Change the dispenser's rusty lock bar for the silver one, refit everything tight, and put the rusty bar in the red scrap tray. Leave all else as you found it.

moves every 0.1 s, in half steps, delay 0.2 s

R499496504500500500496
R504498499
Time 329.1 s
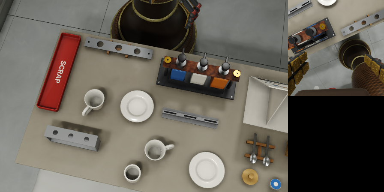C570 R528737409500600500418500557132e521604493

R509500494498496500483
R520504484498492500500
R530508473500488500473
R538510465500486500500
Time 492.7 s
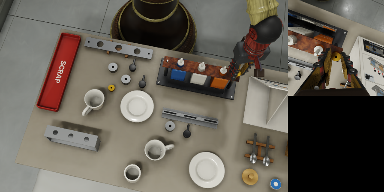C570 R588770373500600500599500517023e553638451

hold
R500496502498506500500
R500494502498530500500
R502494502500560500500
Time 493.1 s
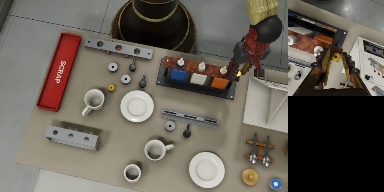C570 R588770373500600500599500517029e553638451

R502496502500590500500
R500498502500610500500
R500496502500618500500
R498494502500618500500
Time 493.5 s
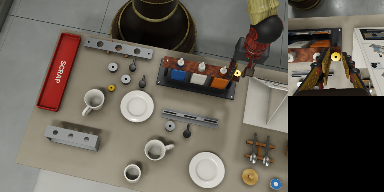C570 R588770373500600500595500469029e553638451

R497496504500618500500
R499496504500618500500
R499496504500618500500
R500496502498618500500
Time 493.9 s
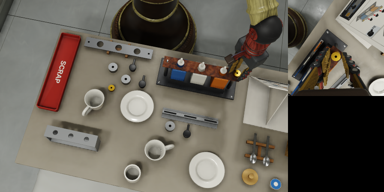C570 R588770373500600500539500408029e553638451

R498496502500620500500
R497496504500620500500
R499496504500618500500
R499496504500618500500
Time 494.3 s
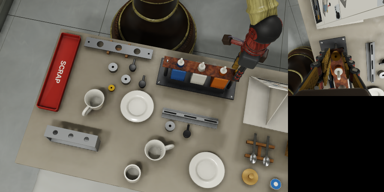C570 R588770373500600500456500410029e553638451

R499496504500618500500
R499498504500618500500
R499498504500618500500
R499496504500620500500
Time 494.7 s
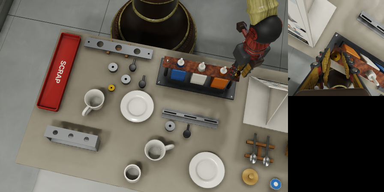C570 R587770373500600500401500483029e553638451

R499496504500620500500
R499496504498618500500
R499496504498618500500
R499496504500618500500
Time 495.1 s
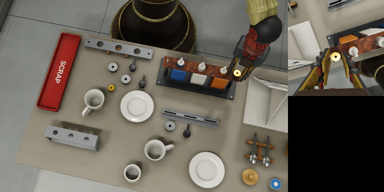C570 R588770373500600500417500555029e553638451

R502496502500618498500
R502496502500614500500
R499496504500592500500
R499496504500566500487
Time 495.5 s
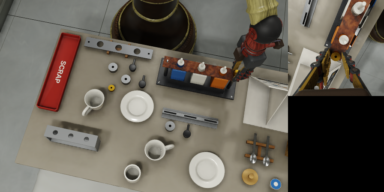C570 R588770373500600500496500600029e553638451

R499496504498536500500
hold
Re509502484
hold
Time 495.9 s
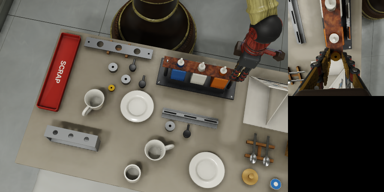C570 R588770373500600500527500596029e553638451

hold
hold
hold
hold
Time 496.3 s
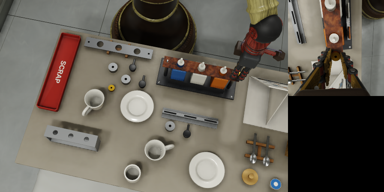C570 R588770373500600500526500596022e553637451

hold
R499496504500470500500
R499496504500436500500
R499496504500406500500
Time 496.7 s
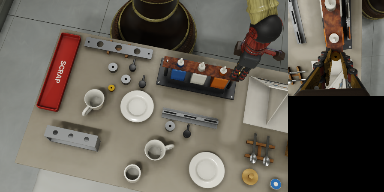C570 R588770373500600500525500597022e553638451

R499496504500392500500
R500496502500384500500
R500496502500382500500
R500496502500380500500
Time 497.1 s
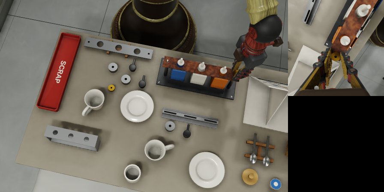C570 R588770373500600500458500591022e553637451

R500494502500380500500
R500494502500382500500
R500494502500382500500
R500494502500382500500
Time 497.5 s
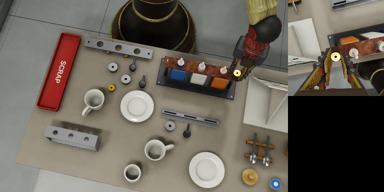C570 R587770373500600500404500528022e553638451

R499494504500382500500
R499494504498380500500
R501494504498380500500
R501494504500382502500
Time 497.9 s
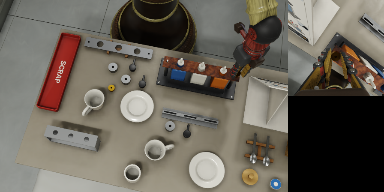C570 R587770373500600500416500446022e552638451

R501494504500382502500
R499494504500380500500
R499494504500380500500
R499494504500382500500
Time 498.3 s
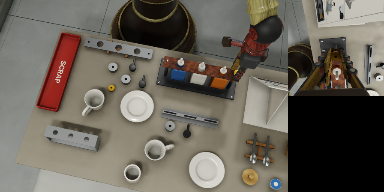C570 R588770373500600500485500401022e553638451

R499492504500382500500
R499492504500382500500
R499492504498382500500
R499494504498382500500
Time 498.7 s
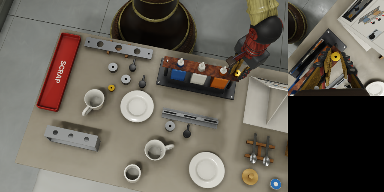C570 R588770373500600500565500424022e553638451

R499498504500384500500
R499498504500406500500
R499498504500434500500
R499494504500466500500
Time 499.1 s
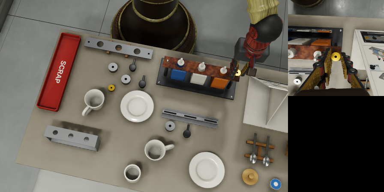C570 R588770373500600500600500502022e552638451

hold
R500496502
hold
hold
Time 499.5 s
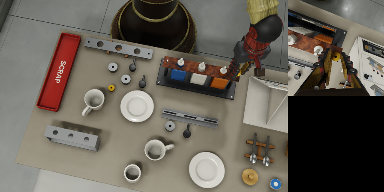C570 R588769373500600500598500517022e552638451

hold
R499486504
R499474504
R499456504500512500500
R497444504500524502500
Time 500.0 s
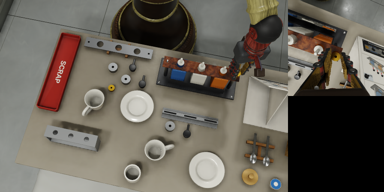C570 R588769373500600500599500517022e552637451

R487444504500534500500
R472456507500540500500
R447474508500544500500
R425486507500548500500
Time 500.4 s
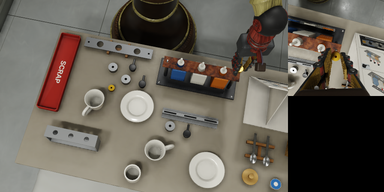C570 R587759373500600500600500503022e551633455

R402496511502558500500
R385496512500566500500
R375496514500572502500
R373494513500574502500
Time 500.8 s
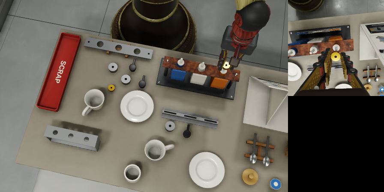C570 R569757375501600500592499461022e540627458

R372496515502576502500
R371496513502576502500
R369498512500576502500
R369496512500576502500
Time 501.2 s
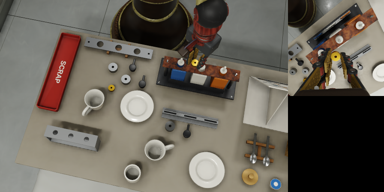C570 R546757376501600500565499424022e531624460

R371496515500576502500
R371496515502576502500
R371496515502576502500
R371498513500576502500
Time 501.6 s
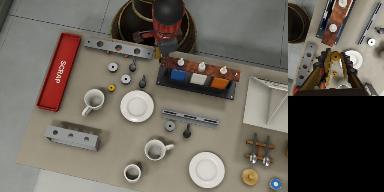C570 R516757379501600500508499400022e516622462

R371498513500576502500
R371502513500578502500
R379514512500580502500
R394532511502582502500
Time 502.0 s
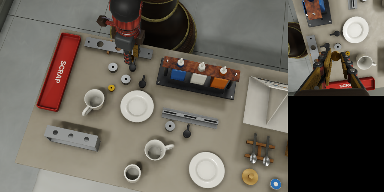C570 R493757381501600500461500408022e507622463

R419558508502584502500
R442580507500584502500
R467604503500582502500
R485614503500578502500
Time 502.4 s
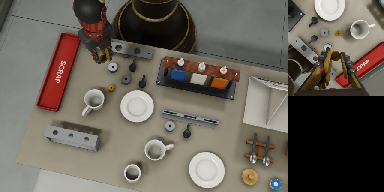C570 R471764383501600500416501445022e496627460

R497612504498568502500
R502598502498558502500
R504576503498544500500
R502558500498528500500
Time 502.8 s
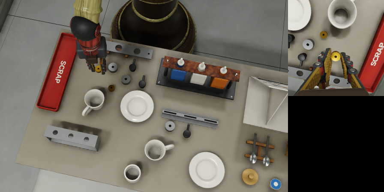C570 R466786383500600501400500498022e490640450

R502538500498514502500
R501526504500504500515
R502510502
hold
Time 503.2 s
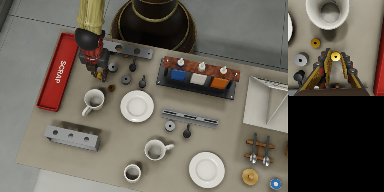C570 R466800383500600500402500521022e488648445

hold
hold
hold
hold
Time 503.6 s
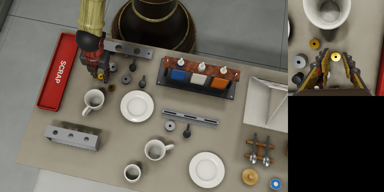C570 R466802383500600500402500521035e488649444

hold
R500488502
R500478502
R500460502498496502500
R499446504498490500500
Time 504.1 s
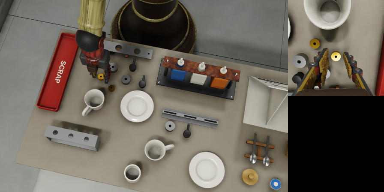C570 R466800383500600500402500521037e489648445

R500424502500480500500
R502410502502470500504
R508400502500462500500
R520402502500458500505
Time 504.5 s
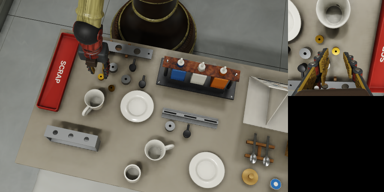C570 R466789383500600500401500511037e490642449

R542418502500458500500
R565436501502458500507
R590456498502456500500
R607466495502454498503
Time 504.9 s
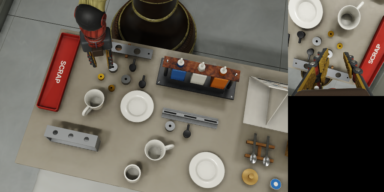C570 R472771383500600499402500482040e495631457

R616474499500454498500
R617472497500454498500
R618472499500454500500
R619474497500454498504
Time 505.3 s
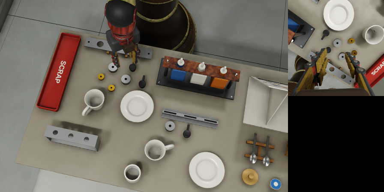C570 R495764382500600500413499451046e506625460

R621474498500454498500
R619474497500456498503
R619474497500456498500
R617474497500454498500
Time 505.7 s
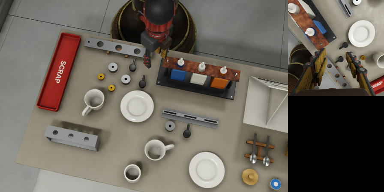C570 R522759381499600500437499423053e521622462

R613476498500456498500
R602478498498460498500
R586482499500468498500
R569484500500474498503
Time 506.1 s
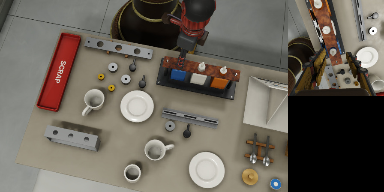C570 R546755380499600500463500407053e531622463

R549492502500482498500
R530498502498488498500
R514506501
R504510501500498498500
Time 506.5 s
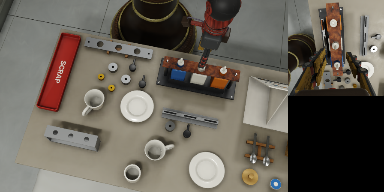C570 R557753380499600500477500403053e535622463

R500508502
hold
Re505494487
hold
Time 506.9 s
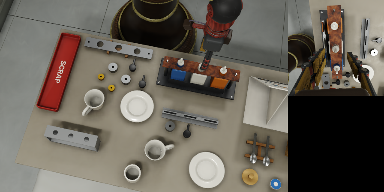C570 R558755379500600500478500402056e536624462

hold
hold
R499502504
R499512504
R500526502
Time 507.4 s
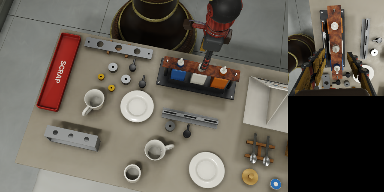C570 R558755379500600500478500402056e536623461

R500538502
R500548502
R500552502
R499548504
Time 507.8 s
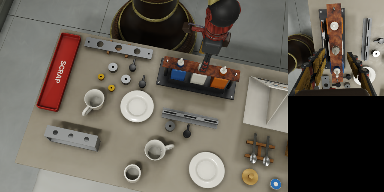C570 R558762379500600500478500402056e537627458

R499538504
R499524504
R499516504
hold
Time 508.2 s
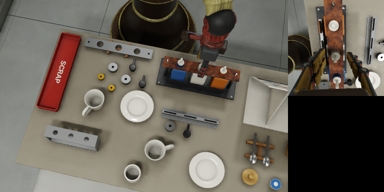C570 R558771379500600501478501402056e538630454

hold
hold
R500496502500500500478
hold
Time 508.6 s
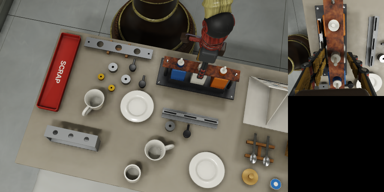C570 R558774379500600500478500402056e538632453

hold
hold
hold
hold
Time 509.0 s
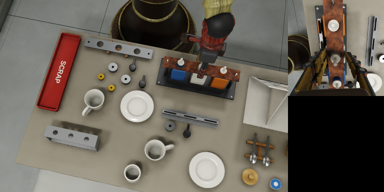C570 R558774379500600500478500402047e538632453

hold
hold
hold
hold
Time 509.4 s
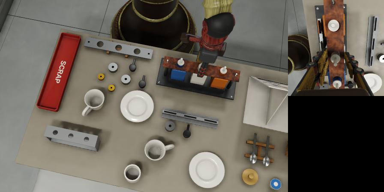C570 R558774379500600500478500402041e538632453

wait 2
R499488504
R499478504
R500462502
R499454504
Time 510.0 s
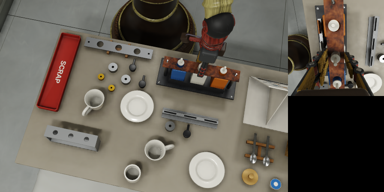C570 R558773379500600501478501402041e538631453

R499450504
R499448504
R500448502500504500500
R495454503500508500500
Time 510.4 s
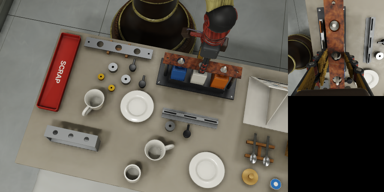C570 R558764380500600500478500402041e537626458

R482468507500510500500
R464480509500512500500
R442492515500518500500
R423494517500522500500
